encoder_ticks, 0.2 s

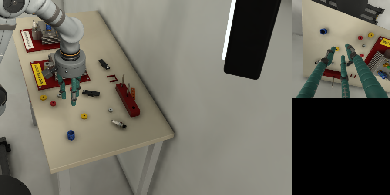R joints 53 -72 16 124 -11 45 -53, 428 -31 969, 0 1 -100, -86 51 0, 41. Torso joints 780. Base. Camera 224 -830 1808, 40 59 -70, 89 -42 15
2654,1229,2235,3464,1922,2562,1445,41,780,0,0,2048

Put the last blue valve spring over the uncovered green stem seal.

2718,1244,2247,3514,1937,2492,1388,41,780,0,0,2048
